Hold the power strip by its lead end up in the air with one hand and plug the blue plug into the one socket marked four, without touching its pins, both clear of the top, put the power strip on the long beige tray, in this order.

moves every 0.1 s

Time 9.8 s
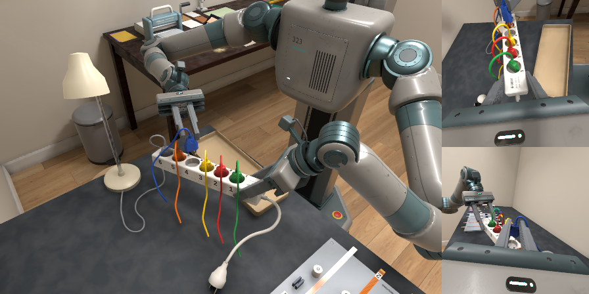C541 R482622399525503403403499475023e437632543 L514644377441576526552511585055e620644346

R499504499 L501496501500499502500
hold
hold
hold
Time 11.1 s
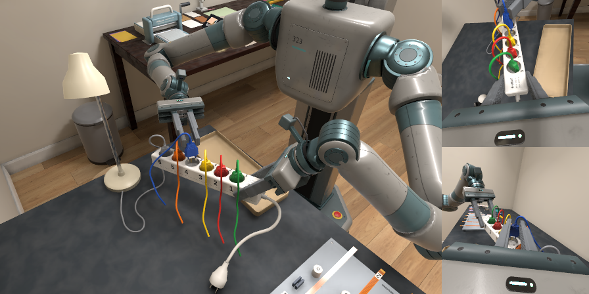C541 R482625398526499403404495474023e440639544 L514644377440576525551512585055e620644346

R502513499e507516499
Re505510499
R501504500
hold
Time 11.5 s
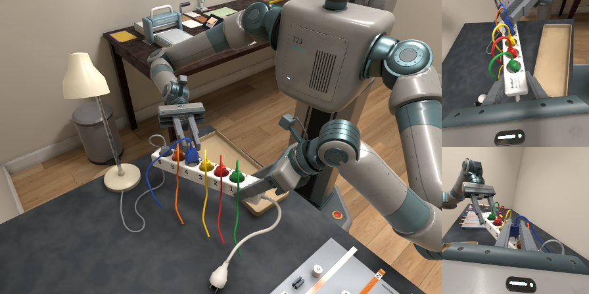C541 R482629398526498403404494474023e442643544 L514644377440576525551512585055e620644346

hold
hold
hold
hold
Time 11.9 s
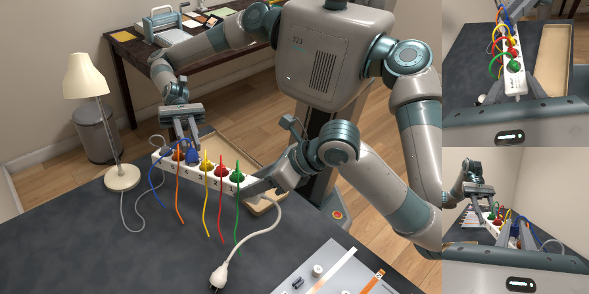C541 R482630398526498403404494474023e442643544 L514644377440576525551512585055e620644346

hold
R502499500
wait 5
R501500501
R501501501
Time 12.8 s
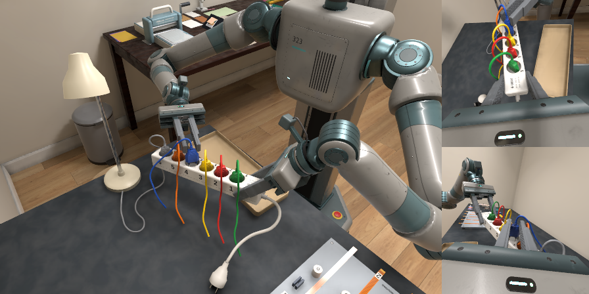C541 R482630398526498403404494474023e443643544 L514644377440576525551512585055e620644346

R501503501e500501499
R501504500e501503499
R501505500e502505499
R501505500500499500500e503506499
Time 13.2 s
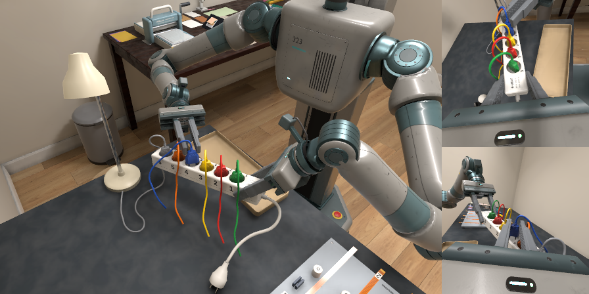C541 R482631398526498403404494474023e443644544 L514644377441576525551512585055e620644346

Re503505498
hold
hold
hold
